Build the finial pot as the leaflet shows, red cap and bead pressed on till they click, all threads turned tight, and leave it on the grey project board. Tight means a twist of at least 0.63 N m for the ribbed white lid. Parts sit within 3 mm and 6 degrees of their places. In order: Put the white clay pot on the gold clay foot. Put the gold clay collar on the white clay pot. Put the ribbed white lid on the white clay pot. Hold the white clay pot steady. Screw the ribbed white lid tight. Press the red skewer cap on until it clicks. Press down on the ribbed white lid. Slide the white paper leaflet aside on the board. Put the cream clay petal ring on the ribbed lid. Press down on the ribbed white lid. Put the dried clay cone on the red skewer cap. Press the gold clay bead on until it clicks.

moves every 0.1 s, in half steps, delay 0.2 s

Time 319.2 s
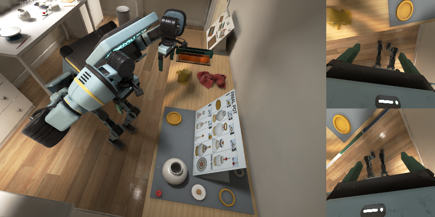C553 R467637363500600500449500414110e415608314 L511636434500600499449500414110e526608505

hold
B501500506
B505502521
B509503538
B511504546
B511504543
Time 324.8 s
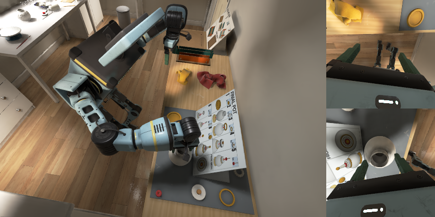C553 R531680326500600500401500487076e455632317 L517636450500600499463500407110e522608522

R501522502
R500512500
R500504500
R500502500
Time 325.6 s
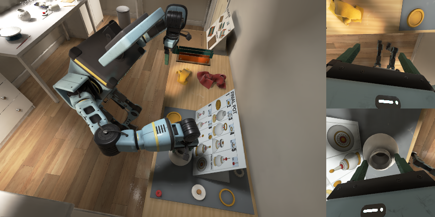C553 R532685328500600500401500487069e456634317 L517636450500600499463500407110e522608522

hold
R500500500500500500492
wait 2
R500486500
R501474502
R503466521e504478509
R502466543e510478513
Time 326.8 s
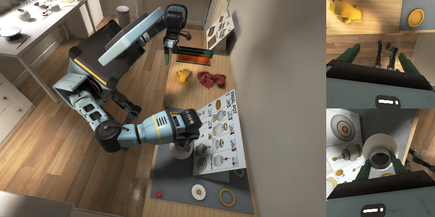C553 R532678337500600500401500487057e458630320 L517636450500600500463500407110e522608522

R507492598
R508498584502500499500
R505506559
R502510532
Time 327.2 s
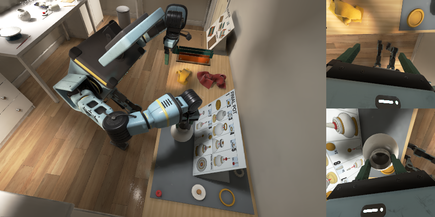C553 R534674359500600499401500487057e465626328 L517636450500600499463500407110e522608522

R500508513
hold
hold
hold
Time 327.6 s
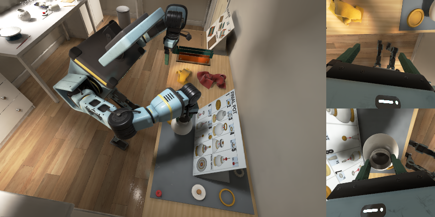C553 R535676368500600500401500487057e468627331 L517636450500600500463500407110e522608522

R495496513
R489494534
R477494561
R469496582
R469502582
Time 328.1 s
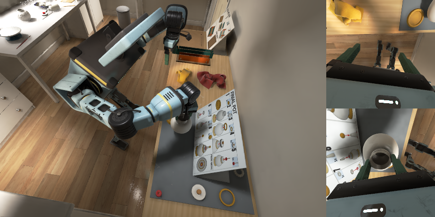C553 R533675373500600500401500487057e469626333 L517636450500600500463500407110e522608522

R475510571
R483520545
R493526519
R497526503
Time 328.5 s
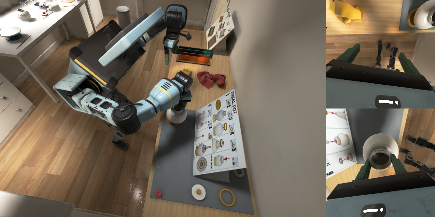C553 R527676388500600500401500487057e471625337 L517636450500600499463500407110e522608522

R500522500e499502498
R500516500e499502498
R500510500e503506501
R500506500e499502498
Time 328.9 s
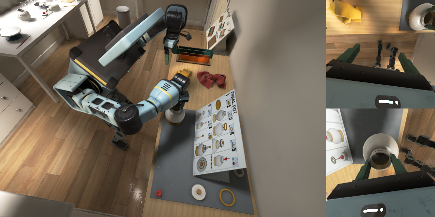C553 R526682390500600500401500487057e472628337 L517636450500600499463500407110e522608522

hold
hold
hold
R500500500
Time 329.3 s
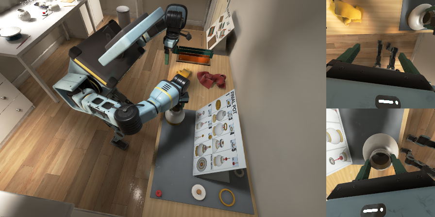C553 R526683390500600500401500487057e472628337 L517636450500600499463499407110e522607522

hold
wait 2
R500500500500500500515
hold
hold
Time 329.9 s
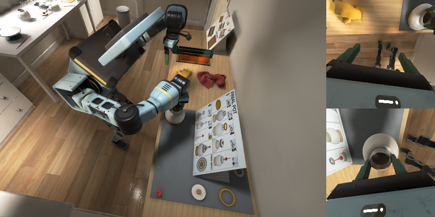C553 R526683390500600500401500487057e472628337 L517636450500600499463500407110e522608522

hold
hold
R500490500
R499478498
R495470494500502500500
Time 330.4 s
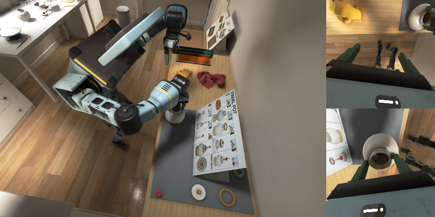C553 R526683390500600500401500487072e472628337 L517636450500600499463500407110e522607522

R490470483500506500500
R480476456500514500500
R468482431500520500520
R459486415500524500500
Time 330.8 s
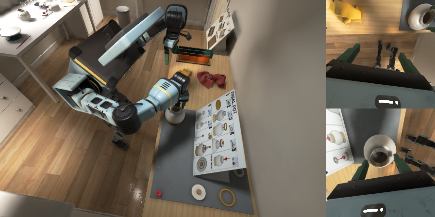C553 R525678389500600500401500489072e470625336 L517636450500600499463499407110e522607522

R455490411500526500500e435494435
R454494409501526502500e432498439
R456496408501524502500e430504442
R456500408500524500500e428504447
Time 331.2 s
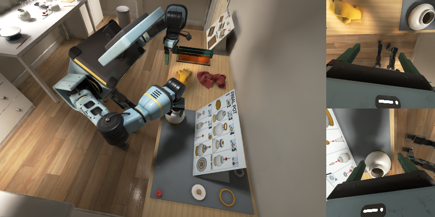C553 R517675372501600500400501506092e459624323 L517636450500600499463499407110e522608522

R456502408498526501500
R456506414498524501500
R461510425500522500500
R473512446501516502500
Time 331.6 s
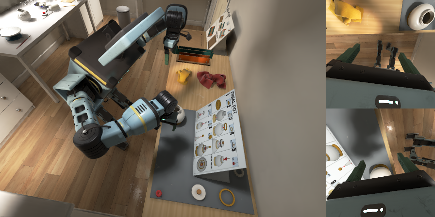C553 R507674352501600500403500525092e443625311 L517636450500600499463499407110e522607522

R485514467499510503500
R493510485
R498502496500502500500
hold
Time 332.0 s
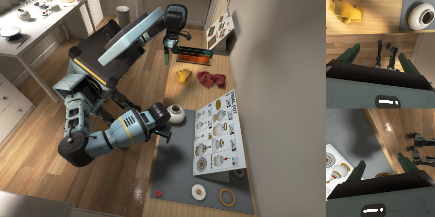C553 R501677340500600500407500537092e433628305 L517636450500600499463500407110e522607522

hold
hold
R500492500e504512498 L500492500e511512491
R501474502e507526497 L498474501e524518480
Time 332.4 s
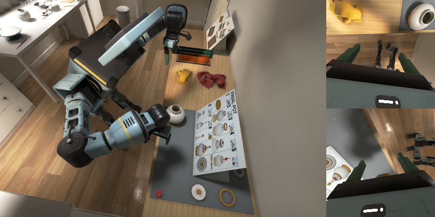C553 R501677339500600500408500538092e433629305 L517636450500600499463500407110e522607522

R500460500e511524499 L500460500499500498500e524510476
R500454500e512514503 L500452500e514492478
R498456501500500500500e513512505 L500454500e504476485
R499462503e512510508 L500460500e498466495
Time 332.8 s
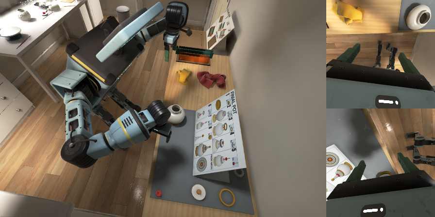C553 R501670339500600500408500538092e434632305 L517629450501600499463499407110e525610519

R500478500e510510508 L502476499501500502500e496470502
R500496500e507516506 L502494499
R500504500501500502500e506514504
hold
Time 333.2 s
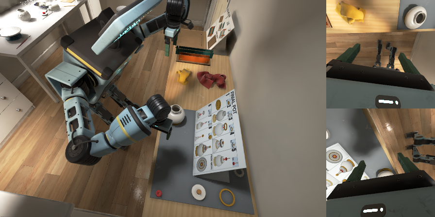C553 R501663339501600500408501538092e437634306 L517622450500600499463499407110e525604517

hold
hold
B500499502
B500496508
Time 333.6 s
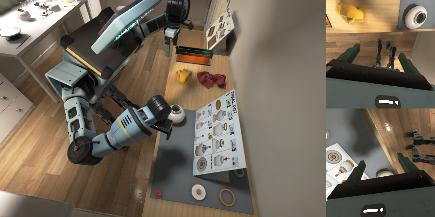C553 R501664339500600500408500538092e437636307 L517622450500600499463499407110e525603517

B501491518
B501486530
B501481541
B502476550
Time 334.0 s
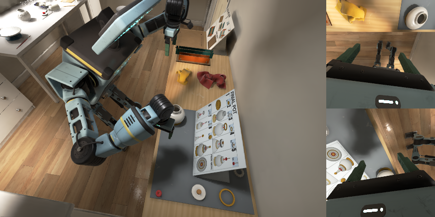C553 R504664340500600500406500535092e440636306 L516622452500600499466499406110e523603519

B503472558
L501500497 B503469564
B504467570
B504466574
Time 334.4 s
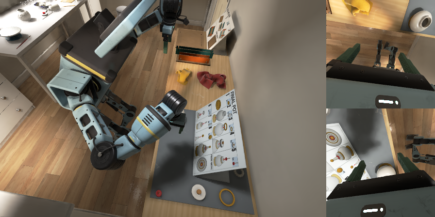C553 R517664346500600500402500519092e458636303 L511622458500600499482499402110e509603525

B504465576
B504464576
B504464575
B504466572
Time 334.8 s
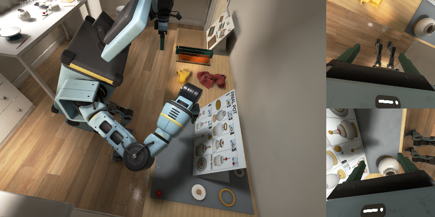C553 R533664359500600500400500497092e486636303 L503622466500600499505499400110e486603531

B504468567
B503471562
B502475555
B502479546
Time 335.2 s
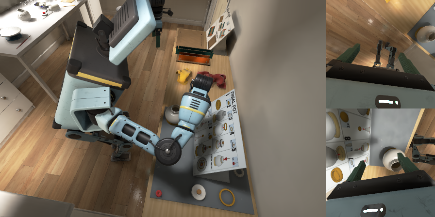C553 R546664373500600500403500475092e512636308 L493622471500600499526499403110e462603531

B502483536
B501488525
B500493514
hold
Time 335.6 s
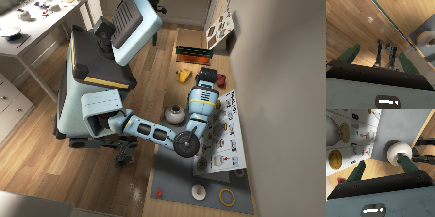C553 R553664383500600500407500463092e529636316 L487622474500600500538499408110e447603529

hold
hold
hold
hold
